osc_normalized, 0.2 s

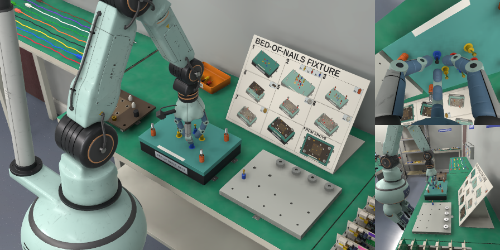R 332 -29 903, 1 0 -100, 84 54 1, 21, tips 0 -19 146, 16 9 146, -16 9 147. Base. Camera -673 -949 2081, 56 52 -64, 65 -76 -5

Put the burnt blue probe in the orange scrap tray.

[-0.004, 0.001, -0.092, 0.000, 0.000, 0.000, 0.70, 0.000, 0.000, 0.000, 0.000, 0.000, 0.000, 0.000, 0.000, 0.000, 0.000, 0.000, 0.000]
